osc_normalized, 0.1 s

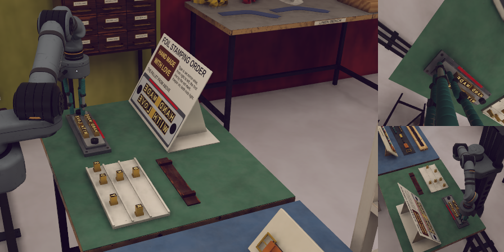R 402 442 34, 0 -1 -100, 99 -11 0, 33. Base. Camera 80 -1230 853, 37 81 -47, 91 -40 2

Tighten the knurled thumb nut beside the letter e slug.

[0.000, 0.000, 0.000, 0.000, 0.000, 0.355, 0.49, 0.000, 0.000, 0.000]
